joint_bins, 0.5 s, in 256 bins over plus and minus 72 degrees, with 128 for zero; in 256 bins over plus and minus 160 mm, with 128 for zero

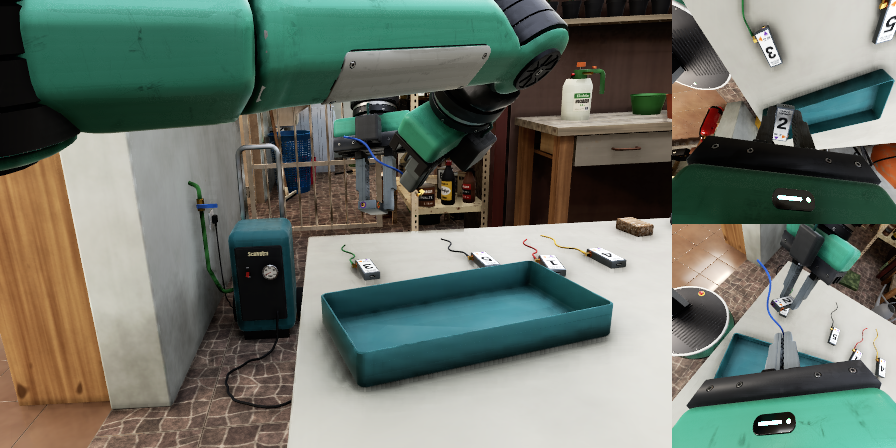R joints 83 10 -82 53 -55 79 78, 691 74 178, -32 65 -69, 70 65 30, 2. L joints 78 44 -79 90 98 -76 119, 645 180 122, 0 -40 -92, 97 -24 10, 24. Torso joints 625. Camera 655 -510 298, -9 95 -28, 100 8 -5

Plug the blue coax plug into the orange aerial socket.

120 136 133 147 136 100 163 1 126 134 131 142 123 141 177 0 128
